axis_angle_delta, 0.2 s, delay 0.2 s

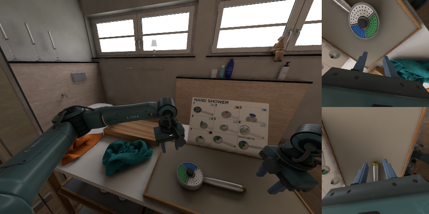R 454 -244 106, 15 6 -99, -95 -25 -16, 42. L 476 97 138, 21 -4 -98, -45 88 -14, 45. Base. Camera 118 28 481, 88 28 -38, 30 -95 0

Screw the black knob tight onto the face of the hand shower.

right position: -0.6 -6.2 1.9; rotation: -0.50 -0.51 0.70 22.6
left position: 1.0 4.5 1.4; rotation: -0.20 -0.98 0.00 9.3
base: 0.0 0.0 0.0
